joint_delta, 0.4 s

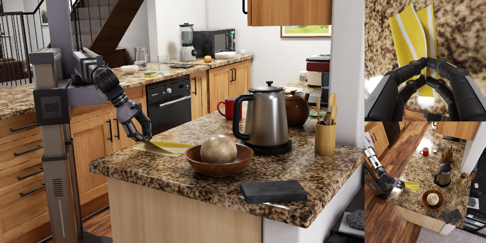R joints 81 103 137 29 -85 61, 290 -714 974, 49 -1 -87, -69 -61 -38, 0, tips 18 -2 147, 18 7 147, -18 7 147, -18 -6 146. Torso joints 858. Camera 201 -2191 1405, 15 96 -25, 99 -16 -4

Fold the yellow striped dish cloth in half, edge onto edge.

R494494493460525677500t500530479i500457467m500459469r500540470
